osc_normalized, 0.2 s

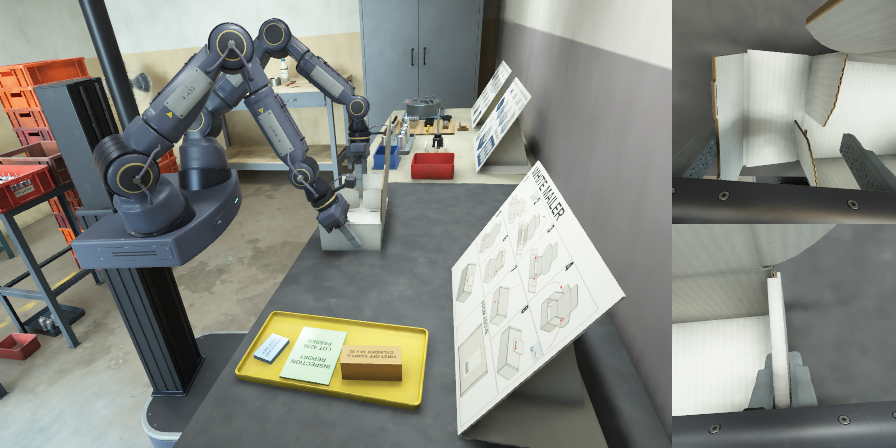R 534 -82 29, 52 -4 -86, -8 -100 0, 9. L 542 197 85, -1 -20 -98, -8 -98 20, 110. Base. Camera 610 -970 541, -12 88 -46, 99 9 -9

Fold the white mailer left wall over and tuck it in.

[0.000, 0.000, 0.000, 0.000, 0.000, 0.000, 0.86, -0.013, -0.148, -0.040, 0.040, 0.000, -0.012, -1.00, 0.000, 0.000, 0.000]
